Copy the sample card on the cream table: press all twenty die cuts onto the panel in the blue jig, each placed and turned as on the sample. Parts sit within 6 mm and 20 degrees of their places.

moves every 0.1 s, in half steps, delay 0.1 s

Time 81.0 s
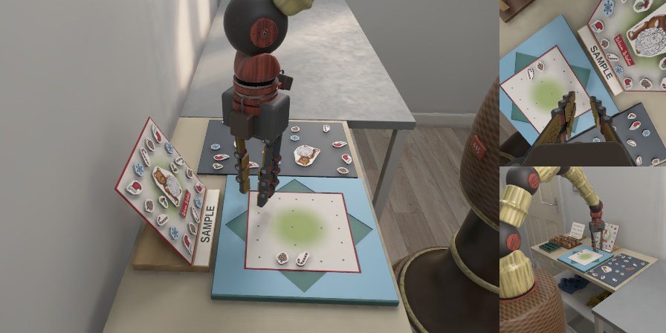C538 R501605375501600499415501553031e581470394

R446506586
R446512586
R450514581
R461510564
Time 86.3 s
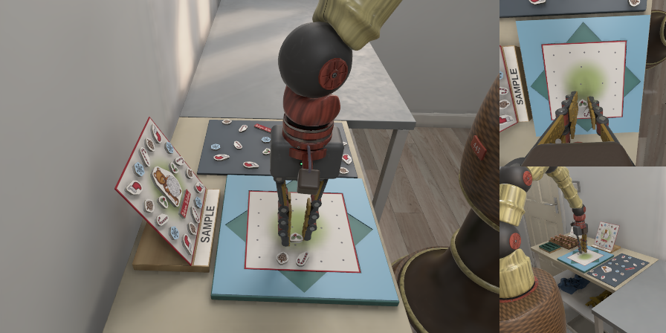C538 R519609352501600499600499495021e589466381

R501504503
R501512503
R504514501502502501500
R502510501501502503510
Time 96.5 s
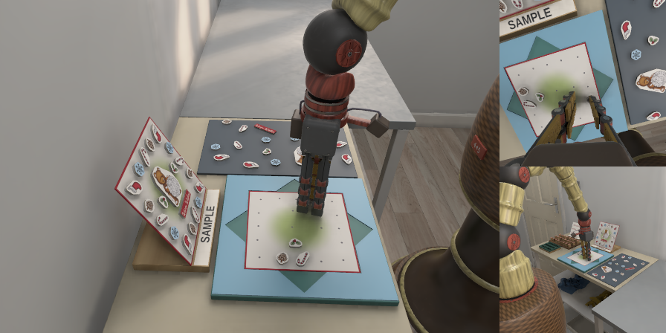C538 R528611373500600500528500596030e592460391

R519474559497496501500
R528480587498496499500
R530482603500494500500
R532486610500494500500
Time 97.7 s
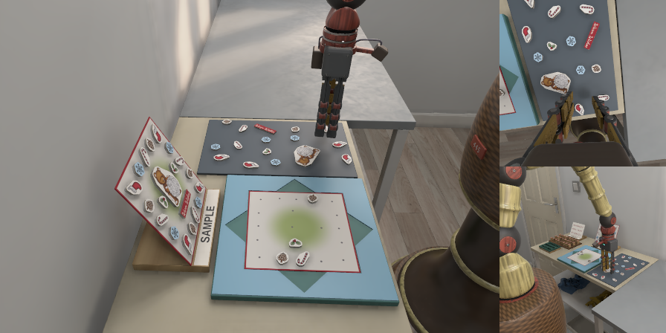C538 R544607430500600498517502599040e601450422

R517510554
R509504527502498501500
hold
hold
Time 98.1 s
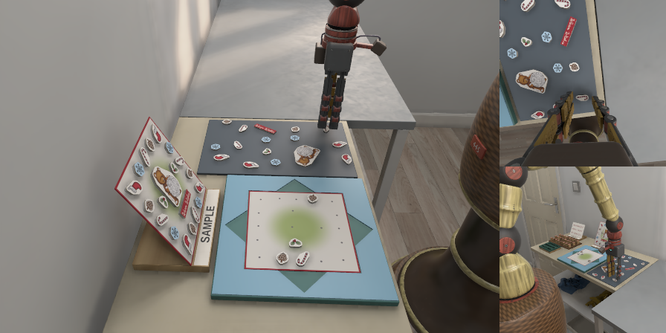C538 R547609440500600498515502599040e601451429

hold
hold
hold
R502510501
R502522501
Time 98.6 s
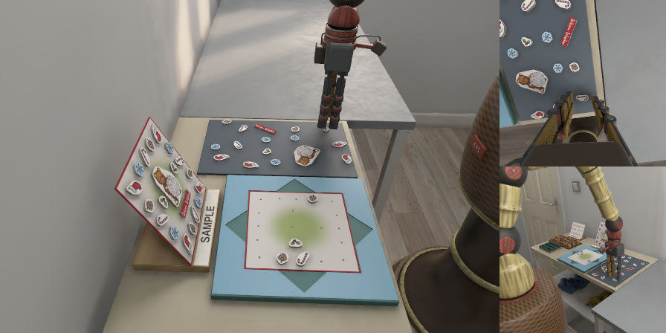C538 R547609440500600499515501599040e601451429

R502524501
R500514500500500500483
R502506501
hold
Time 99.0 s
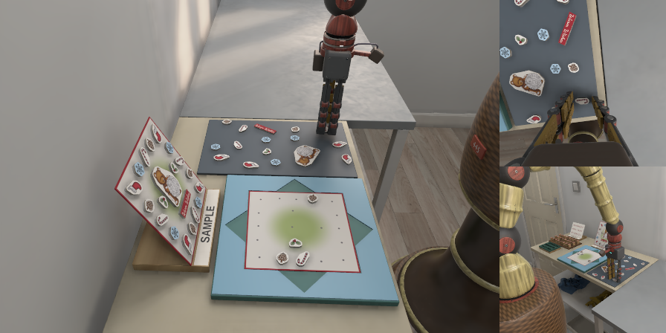C538 R547614440500600499515501599040e599454429

R502498501
hold
hold
hold
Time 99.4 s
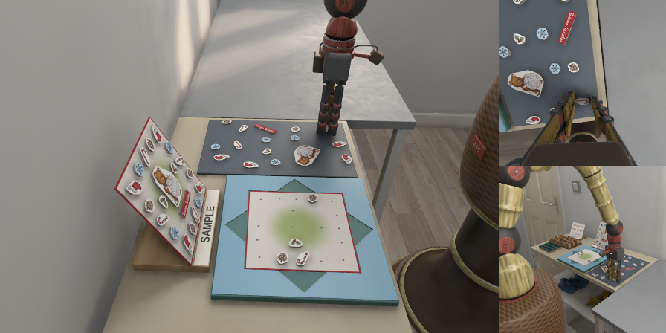C538 R547614440500600499515501599031e598454429

hold
hold
R502480501500500500495
R501464496500502500500
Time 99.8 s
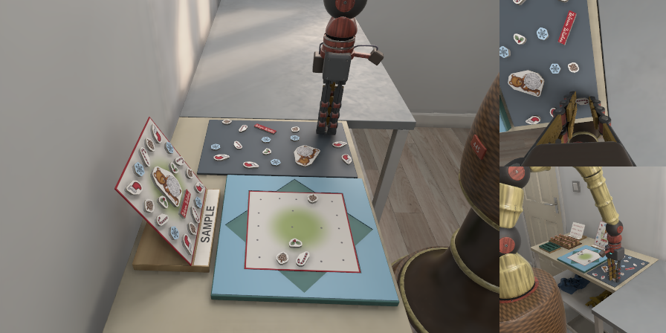C538 R547614440500600499515501599027e598454429

R491462475500506500500
R482474448500510500500
R468480423500514500500
R464482408500518500500
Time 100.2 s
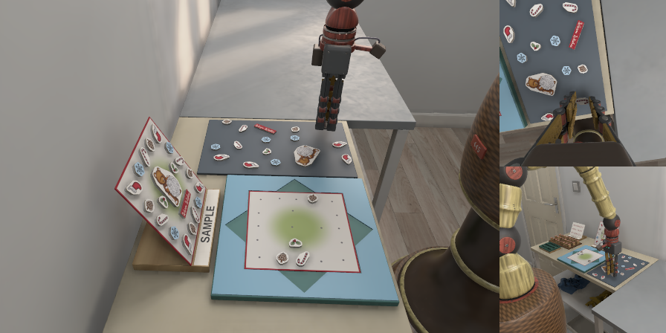C538 R544608433500600500520501598027e600451426

R462484401500520500500
R462488401498520499500
R464492402497518501500
R463496403497518501500
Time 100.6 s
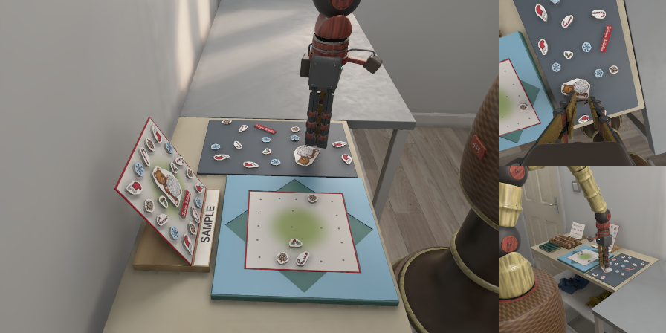C538 R536605413501600500533500594027e598451414

R464500402497520501500
R462504401497520501500
R460508402497520501500
R464510408497518501500
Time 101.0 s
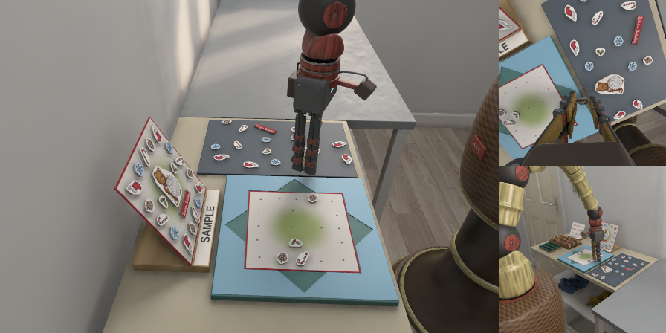C538 R528606392500600500546500589027e594455403

R473510427497512501500
R483506452499506502500
R494502478
hold
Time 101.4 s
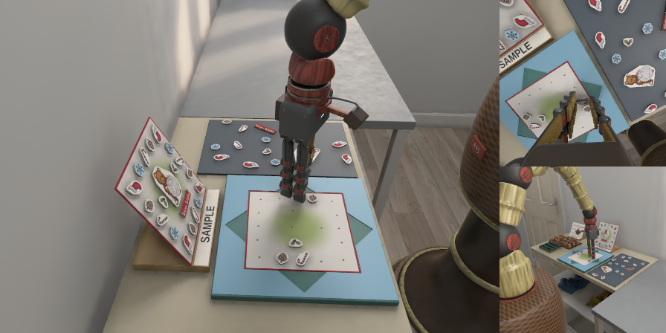C538 R522609378500600500553500585027e590460395

hold
R501496503
R501498503500502500500
R501506503
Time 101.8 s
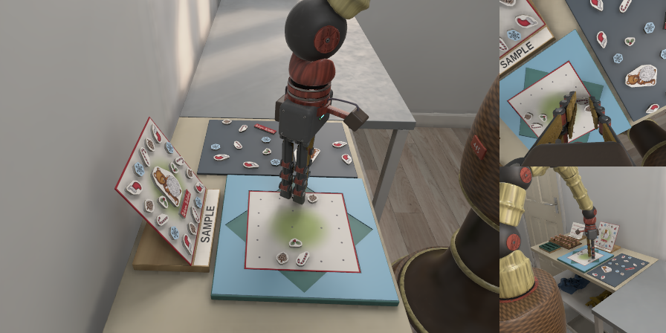C538 R522609378500600500553500585027e590461394

R501512503498504499500
R501514503
R501510503500502500510
hold
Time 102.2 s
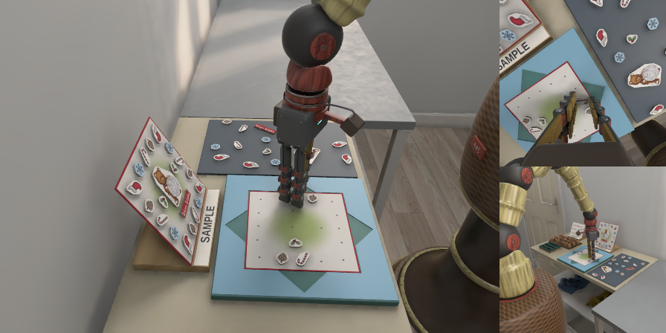C538 R522612378501600499555501584027e589462394

R502500501
hold
hold
hold
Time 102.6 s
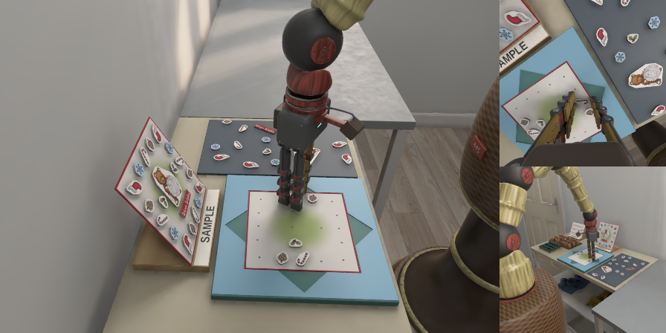C538 R522612378500600499555500584036e588463394

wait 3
R502486501
R501480498
R490482481
R483494467
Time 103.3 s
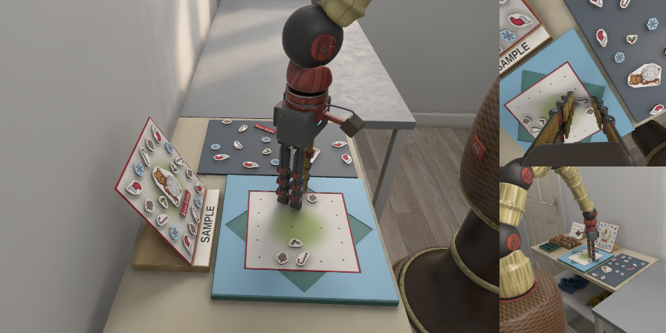C538 R521611378500600499555500584037e589462394

R483506472
R494512489
R501508503
hold
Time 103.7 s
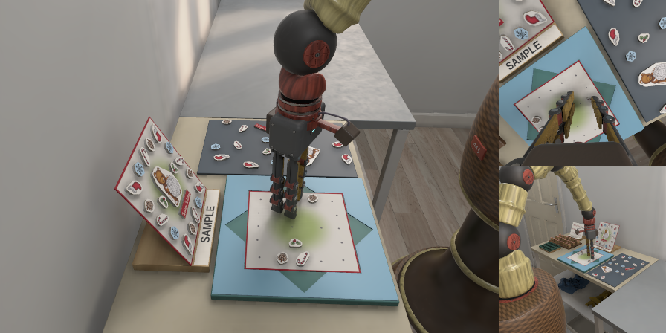C538 R518611373501600500555500584037e587465391

hold
hold
R501488503
R501474507499498502495
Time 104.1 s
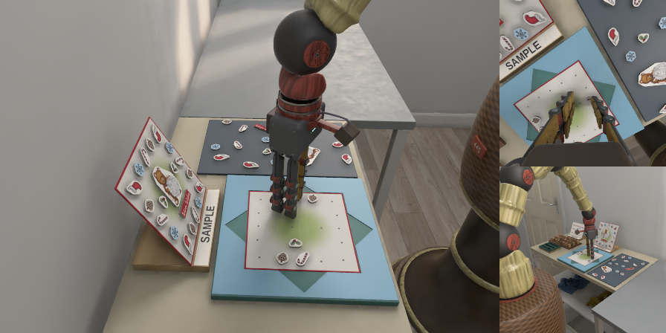C538 R519611373501600500555500584037e587465391

R499466530499492502500
R498468559497486501500
R493476588497478501500
R488486605500474500500
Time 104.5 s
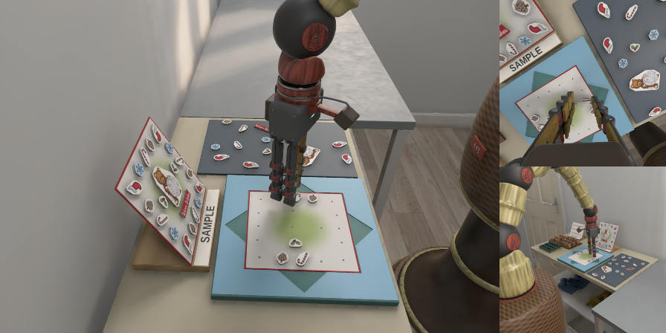C538 R518607378500600499550501586037e589461395

R488504610503472499500
R488516605502474501500
R493520583502480501500
R497514557502488501500
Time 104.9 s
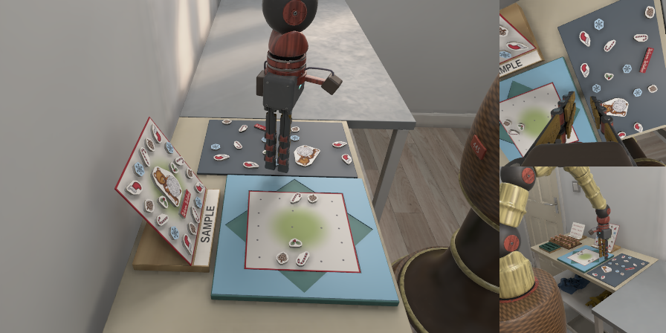C538 R515607400500600499533501594032e587461407

R499506525
hold
hold
hold
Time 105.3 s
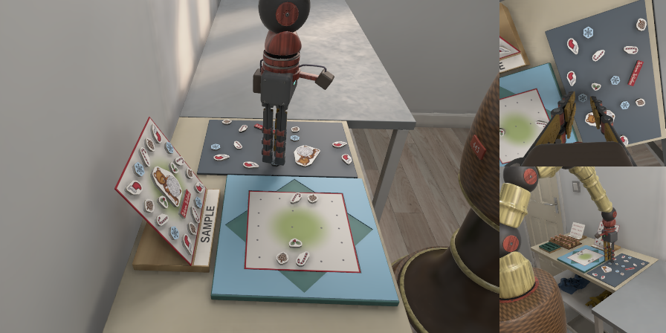C538 R514609407500600499528501596032e586463410

R503508503
R503518503
R504522501
R502514501500500500482
